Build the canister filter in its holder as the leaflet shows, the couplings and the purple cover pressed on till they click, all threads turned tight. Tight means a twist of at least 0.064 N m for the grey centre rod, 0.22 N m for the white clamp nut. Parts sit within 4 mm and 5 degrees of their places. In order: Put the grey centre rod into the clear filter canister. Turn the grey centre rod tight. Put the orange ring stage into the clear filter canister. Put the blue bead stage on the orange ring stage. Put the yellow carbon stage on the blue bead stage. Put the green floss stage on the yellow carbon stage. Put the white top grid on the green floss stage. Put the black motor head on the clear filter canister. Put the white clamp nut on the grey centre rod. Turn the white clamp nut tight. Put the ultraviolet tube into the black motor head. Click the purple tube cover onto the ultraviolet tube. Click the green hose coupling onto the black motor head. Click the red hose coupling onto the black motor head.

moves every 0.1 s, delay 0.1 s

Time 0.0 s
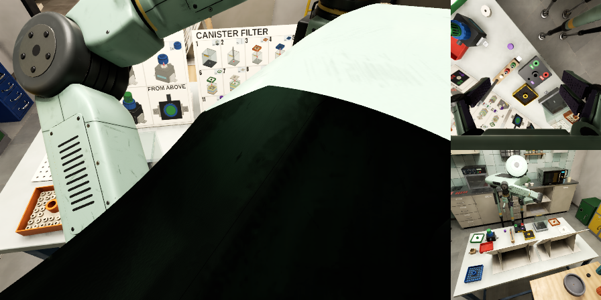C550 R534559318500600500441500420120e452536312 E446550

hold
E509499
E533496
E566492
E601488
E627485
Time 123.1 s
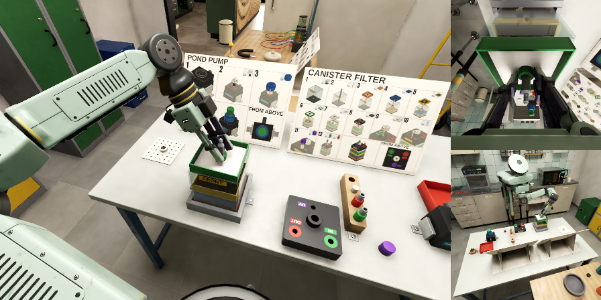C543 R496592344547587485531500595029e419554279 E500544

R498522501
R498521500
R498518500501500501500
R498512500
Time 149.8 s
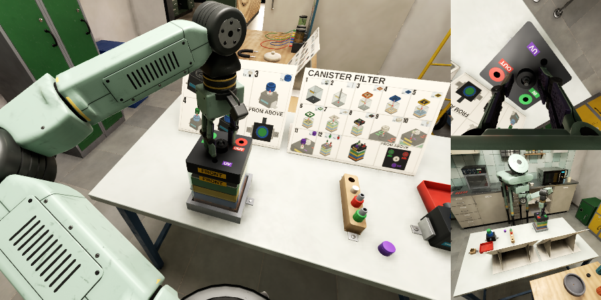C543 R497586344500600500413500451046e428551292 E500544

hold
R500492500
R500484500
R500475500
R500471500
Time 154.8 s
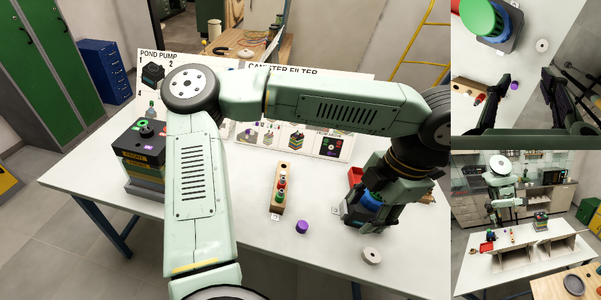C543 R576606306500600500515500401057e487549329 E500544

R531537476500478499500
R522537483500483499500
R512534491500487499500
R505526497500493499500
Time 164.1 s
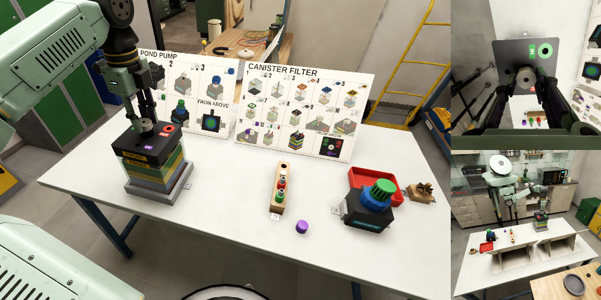C543 R448580358500600501546499589035e421546276 E500544

R500500500499549500500e500502502
R499500500499554500500
R499500500500557500500e500501501
R499501500500557500500e500499498
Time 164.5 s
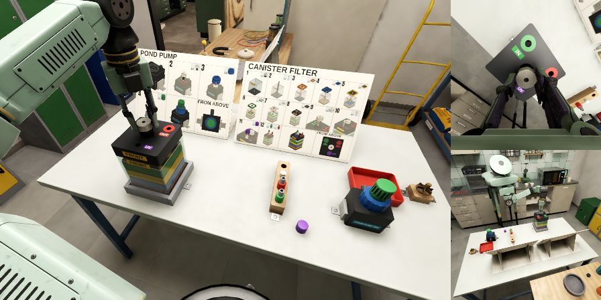C543 R448580358500600500594500535035e421548277 E500544

R499500500500557500500
R500499501500555500500e500500500
R500500501500556500500e500499500
R500500500500556500500
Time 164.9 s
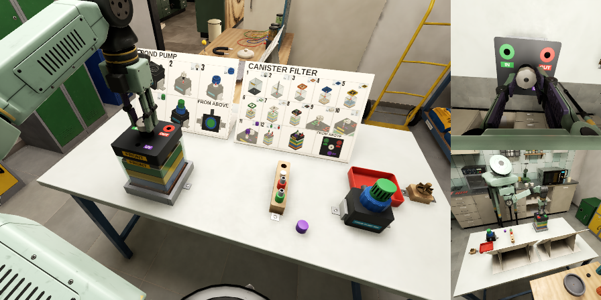C543 R448580358500600500594500466035e421548277 E500544

R500500501500555500500e500500499
R500501501500556500500e501498500
R501500501500556500500e502495499
R501500501500556500500e501498500
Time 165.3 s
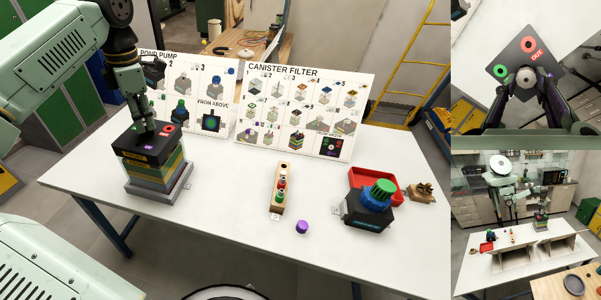C543 R447580359500600500542500409035e421548277 E500544

R501500501500556500500
R501500500500557500500e500499500
R501500500500556500500
R502500500500557500500e500501501
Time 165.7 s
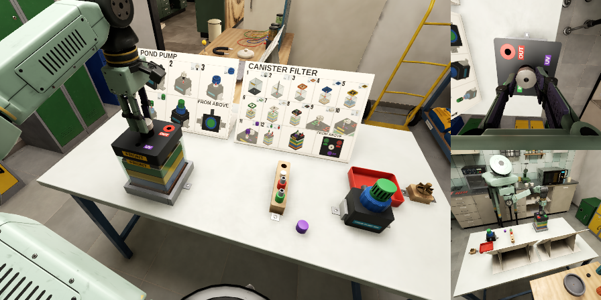C543 R448580359500600500464500407035e421548278 E500544

R502499500500556500500e501497500
R502499500500556500500
R502499499500554500500
R502499499500547500500
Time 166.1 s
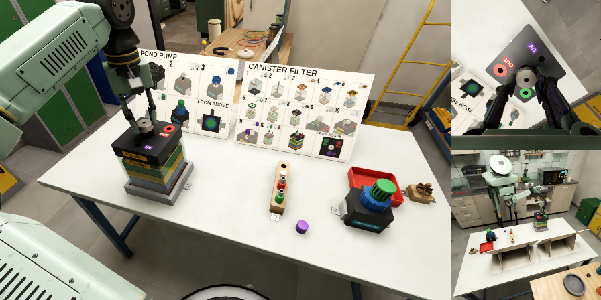C543 R448580359500600500408500460035e421548278 E500544

R502499499500535500500
R502499500499520500500
hold
R501499499
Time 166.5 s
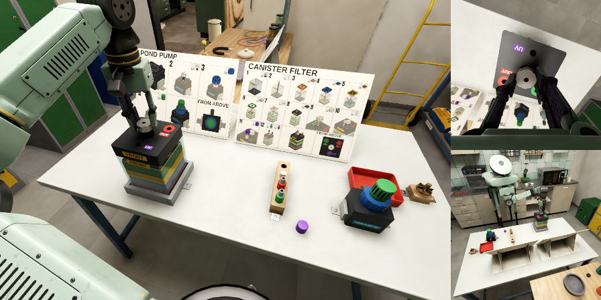C543 R448580359500600500400500501035e420552280 E500544

hold
R500500500
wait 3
R501500500500500500511
hold
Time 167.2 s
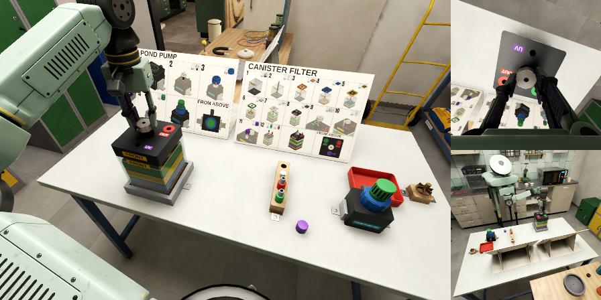C543 R448580359500600500400500502035e420552280 E500544

hold
hold
R499500500500499500500
R500499500500491500500e502487493
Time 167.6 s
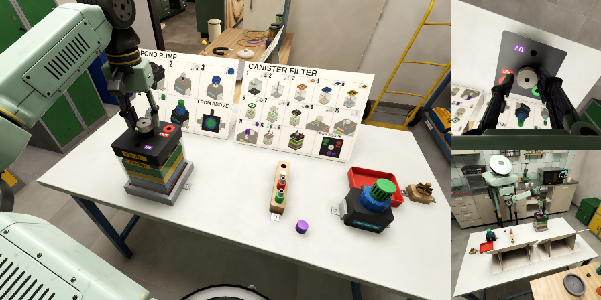C543 R448580359500600500400500502046e420552280 E500544

R500499499500479500500e504479490
R500499499500464500500
R500500500500453500500
R500500500500447500500
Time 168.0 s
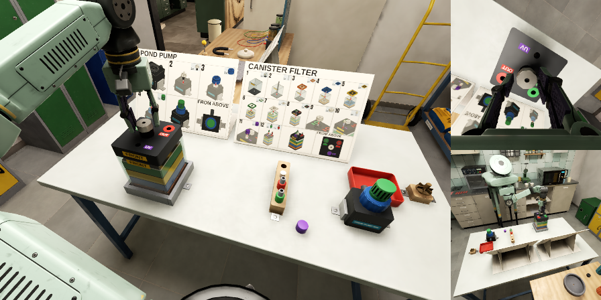C543 R448580359500600500406500466046e422545277 E500544

R500499500501445500500e502491495
R499499500501445500500
R499500500500446500500
R500500500500446500500
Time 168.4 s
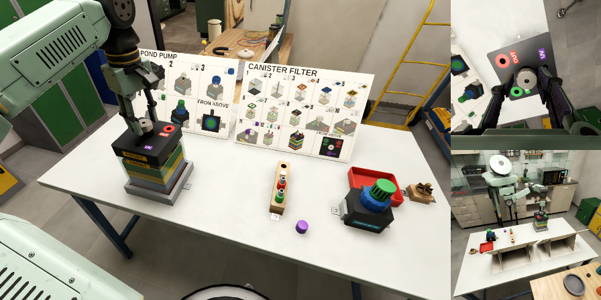C543 R448580359500600500457500410046e423541275 E500544

R500500500500445500500e502495498
R499500500500445500500e498504499
R499500500500446500500
R500500500500446500500e499501499
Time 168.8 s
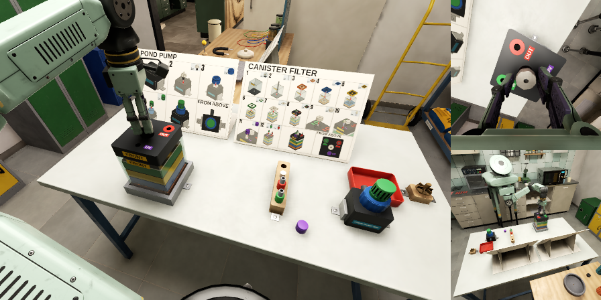C543 R448580359500600500523500403046e423539275 E500544

R500499499501445500500
R499501499500446500500e498503499
R499500499500446500500e500500499
R500500500500446500500e498505501
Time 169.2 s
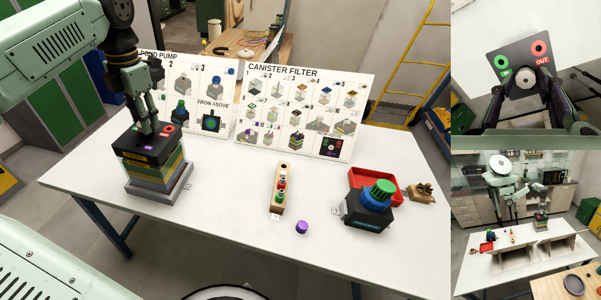C543 R448580359500600500589500454046e423539274 E500544

R500500500500444500500e500500500
R501500500500445500500e500500500
R500500500500445500500e500500499
R500500499500445500500
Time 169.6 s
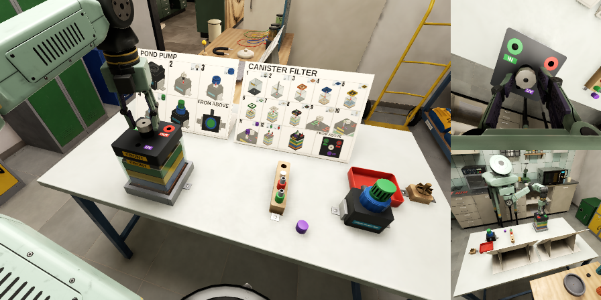C543 R448580358500600500595500530046e423539274 E500544

R500500499500445500500e500500499
R500499499500445500500e500500500
R501500500500445500500e498505502
R500500500500446500500
